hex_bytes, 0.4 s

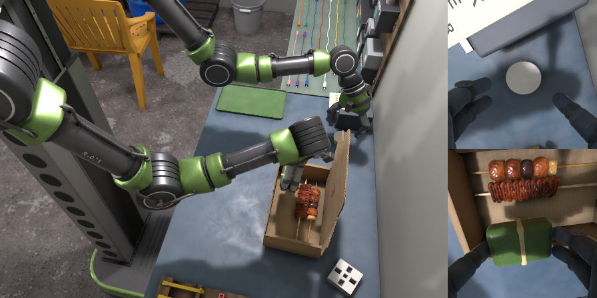R 153 798 520, -12 99 -8, -26 -11 -96, 67, tips 0 -43 145, 12 41 146, -12 41 147. L 354 827 719, 0 100 0, 73 0 -68, 69, tips 0 44 145, 12 -43 146, -12 -42 146. Base. Camera 1684, -3 79 61, 100 4 0

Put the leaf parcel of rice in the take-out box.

8097DF8F780080080095B800800800800800800800800800800800800800800800724800800800800800800800800800800800800
